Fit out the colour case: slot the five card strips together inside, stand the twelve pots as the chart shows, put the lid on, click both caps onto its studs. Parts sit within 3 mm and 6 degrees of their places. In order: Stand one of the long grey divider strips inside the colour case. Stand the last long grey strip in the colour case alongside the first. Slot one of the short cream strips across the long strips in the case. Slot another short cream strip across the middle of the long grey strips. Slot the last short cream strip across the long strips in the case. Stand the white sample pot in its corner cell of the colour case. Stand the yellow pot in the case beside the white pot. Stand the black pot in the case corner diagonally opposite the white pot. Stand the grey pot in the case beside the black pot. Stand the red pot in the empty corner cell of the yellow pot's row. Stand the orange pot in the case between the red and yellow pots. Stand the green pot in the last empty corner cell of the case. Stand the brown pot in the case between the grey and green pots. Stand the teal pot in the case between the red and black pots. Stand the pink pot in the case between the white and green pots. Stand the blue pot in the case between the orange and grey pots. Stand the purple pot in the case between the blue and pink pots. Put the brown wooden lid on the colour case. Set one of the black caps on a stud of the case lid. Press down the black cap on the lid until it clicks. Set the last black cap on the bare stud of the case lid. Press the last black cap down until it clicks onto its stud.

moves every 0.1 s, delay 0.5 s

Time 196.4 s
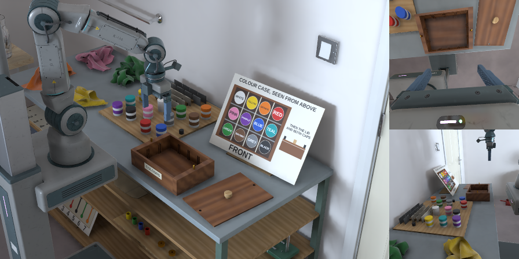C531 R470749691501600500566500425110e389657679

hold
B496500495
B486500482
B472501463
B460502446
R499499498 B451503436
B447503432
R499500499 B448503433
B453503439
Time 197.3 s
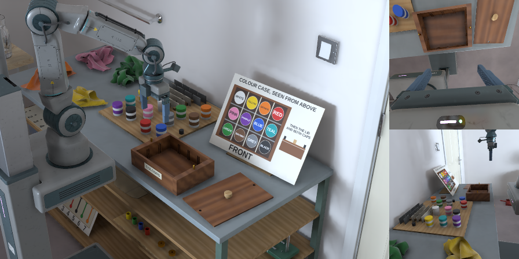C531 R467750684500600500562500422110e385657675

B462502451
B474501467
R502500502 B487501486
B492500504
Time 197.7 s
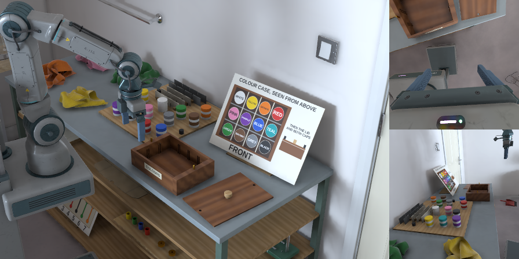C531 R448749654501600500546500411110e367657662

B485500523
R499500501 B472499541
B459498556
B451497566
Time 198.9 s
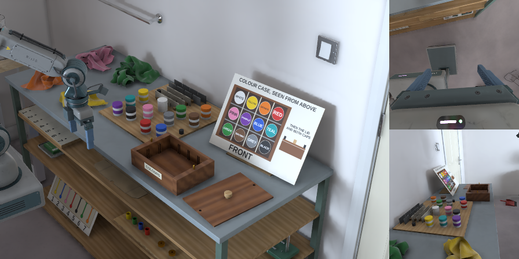C531 R412749650501600500560500420110e332657645

R500500500
hold
hold
hold
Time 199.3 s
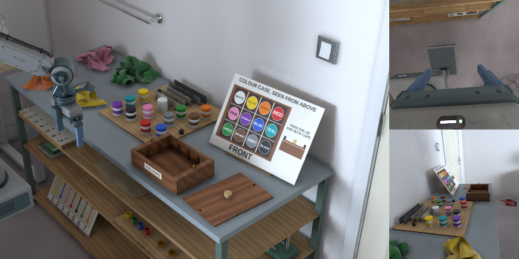C531 R404749652501600500567500425110e324657639

B503500503
B511500514
B523501532
B536502550
B545503560
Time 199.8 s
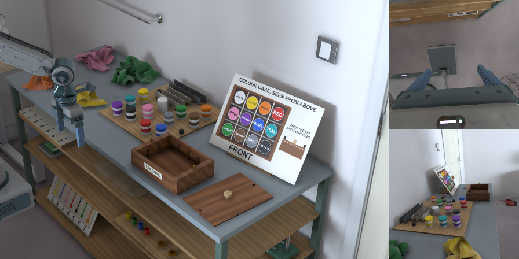C531 R405749652501600500566500425110e324657639

R501500502 B551503565
B552503567
B550503565
R499500500 B545502558
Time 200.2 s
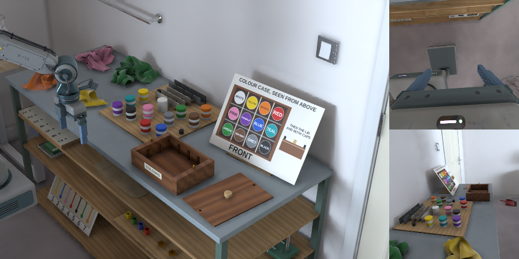C531 R407749658501600500569500428110e327657643

B536502546
B523501531
B510501513
R500499497 B507500493
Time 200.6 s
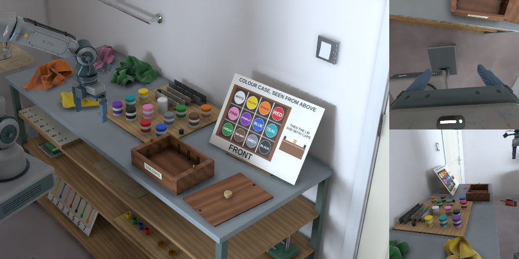C531 R417749695500600500583500444110e344657665

B516500476
B529499459
B541498444
R501501500 B548497433
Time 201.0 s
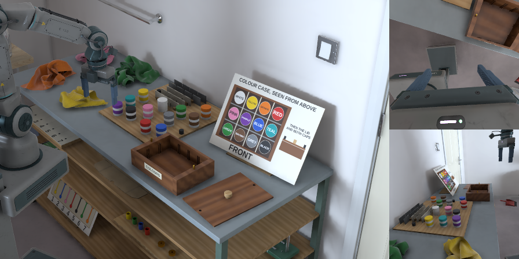C531 R419750717500600500589500455110e349657675

B552497429
B552497429
B548497434
B541497443
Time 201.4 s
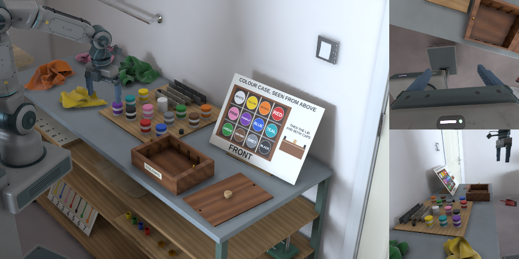C531 R426749717501600500585500448110e354657683

B531498457
B518499476
R499499500
R498499500
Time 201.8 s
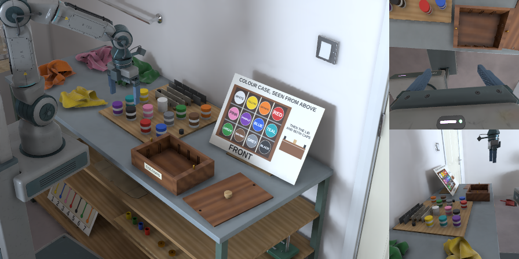C531 R443749718501600500575500434110e364657695

hold
hold
hold
hold
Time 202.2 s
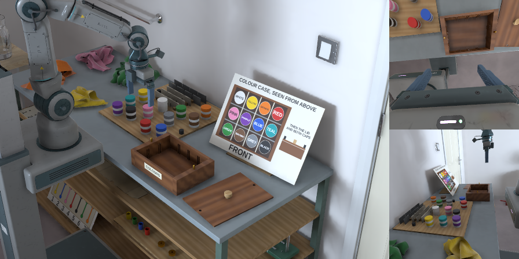C531 R456750716500600500565500424110e374657704

R503503510500499500460
R507507521500498500460
R511512534500494500460
R514515543500489500460
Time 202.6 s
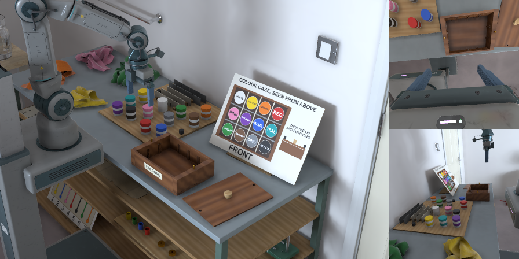C531 R455749716501600500566500425110e374657704

R515517548500484500461
R515518550500482500500
R515517549500482500500
R515517549500482500500
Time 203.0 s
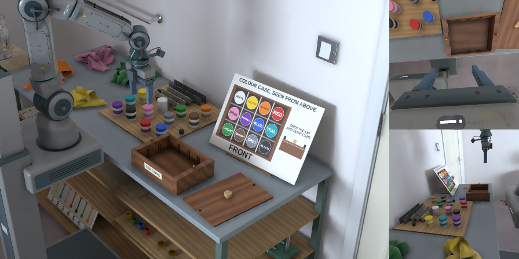C531 R456751720500600500567500426070e376656706

R516517550501481499500
R516517550501481499500
R516517549501481500500
R516517549500481500500
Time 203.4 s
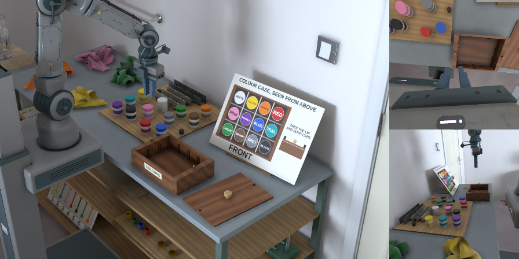C531 R463759742500600500583500444020e391657722

R515517549500482500500
R515517549501482500500
R516517549501482500500
R516517549500481499500
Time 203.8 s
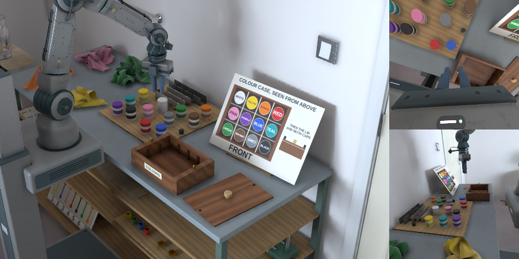C531 R469766763500600500595499469020e401662737

R516517549500481499500
R515517549501481500500
R516517549501482500500e519529529
R516517549500482500500
